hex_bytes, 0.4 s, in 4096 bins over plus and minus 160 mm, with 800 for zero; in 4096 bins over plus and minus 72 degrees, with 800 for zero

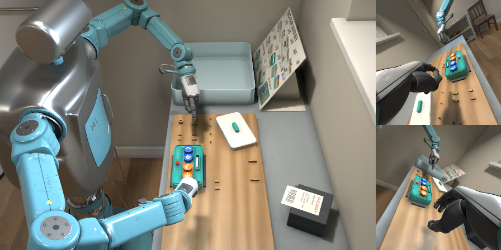R -50 937 681, 1 97 25, 46 -22 86, 33, tips 15 23 125, 24 71 125, 6 71 125. L -35 937 1082, -1 97 -25, -39 23 89, 0, tips 33 -78 95, 28 -110 122, 5 -40 64. Base. Camera 1067, -3 68 73, 100 5 0

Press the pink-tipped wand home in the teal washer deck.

800800800800800800A6880080080080080080080080080086452B94C7547CF932FFF800800800800800800800800800800800800
